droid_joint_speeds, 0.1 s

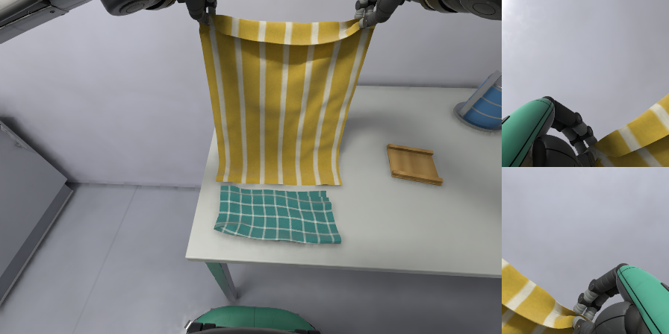R joints 90 62 -67 123 38 -64 61, 571 -169 346, 55 6 -83, 82 9 56, 0, tips 17 41 123, 23 56 125, 6 56 124, -10 43 56, -22 42 51. L joints 91 50 -69 121 32 -73 65, 575 109 345, 56 -5 -83, -82 8 -56, 0, tips 17 -42 122, 23 -56 125, 6 -54 124, -10 -43 56, -22 -42 51. Torso joints 262. Base. Head 3 46. Camera 125 4 489, 61 4 -79, 5 -100 -1

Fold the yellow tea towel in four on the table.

[-0.06, -0.11, -0.05, -0.19, -0.05, 0.08, -0.04, 1.00, 0.000, 0.000, 0.000, 0.000, 0.000, 0.000, 0.000, 0.000, 0.000, 0.000, 0.000, 0.000, 0.000, 0.000, 0.000, -0.06, -0.08, -0.06, -0.17, -0.05, 0.09, -0.06, 1.00, 0.000, 0.000, 0.000, 0.000, 0.000, 0.000, 0.000, 0.000, 0.000, 0.000, 0.000, 0.000, 0.000, 0.000, 0.000, 0.000, 0.000, 0.000, 0.00, 0.00, 0.00]
